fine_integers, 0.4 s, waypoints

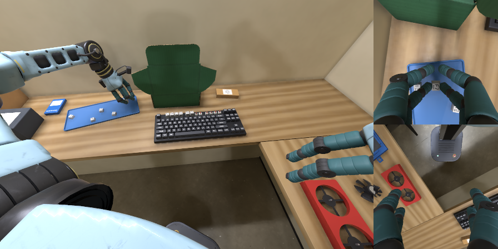R 284 -151 1255, 0 0 -100, 0 100 0, 112, tips 19 -66 131, 19 66 131, -19 66 131, -19 -66 131. L 480 490 1048, 20 -24 -95, -77 -63 0, 5, tips 19 12 130, 19 -10 129, -19 -14 131, -19 14 131. Base. Camera 123 33 1475, 58 27 -77, 42 -91 0
28406,-15054,125524,1,-31391,28,11170,1857,-6588,13114,1857,6576,13119,-1857,6574,13119,-1857,-6573,13120,47976,48956,104770,26901,-12736,4264,543,1857,1180,12992,1857,-983,12946,-1857,-1382,13137,-1857,1439,13119,0,0,0

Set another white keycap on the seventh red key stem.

28388,-15150,125518,-1,-31406,13,11170,1857,-6583,13116,1857,6567,13123,-1857,6567,13123,-1857,-6567,13123,43332,49207,107208,29025,-8348,4576,1012,1857,1376,13068,1857,-1346,13079,-1857,-1308,13172,-1857,1262,13146,41,21,-3
